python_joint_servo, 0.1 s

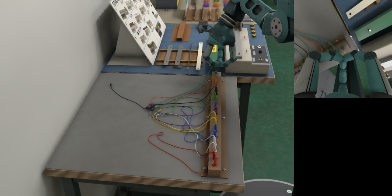R joints 66 -8 104 43 -98 92, 252 -187 63, 3 4 -100, -88 -47 -4, 0, tips 0 -9 135, 8 5 136, -5 3 135. Torso joints 808. Base. Camera 290 979 677, 17 -82 -54, -99 -16 -6
arm.servo_j([1.147, -0.138, 1.809, 0.744, -1.706, 1.598])
arm.gripper.move(0.000)
arm.move_thumb(0.000, -0.009, 0.135)
arm.move_index(0.008, 0.005, 0.136)
arm.move_middle(-0.005, 0.003, 0.135)
torso.move(0.808)
base.move(0.000, 0.000, 0.000)

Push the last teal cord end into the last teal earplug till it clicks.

arm.servo_j([1.236, -0.220, 1.844, 0.822, -1.665, 1.326])
arm.move_thumb(0.000, 0.001, 0.128)
arm.move_index(-0.009, -0.001, 0.123)
arm.move_middle(0.011, -0.005, 0.118)
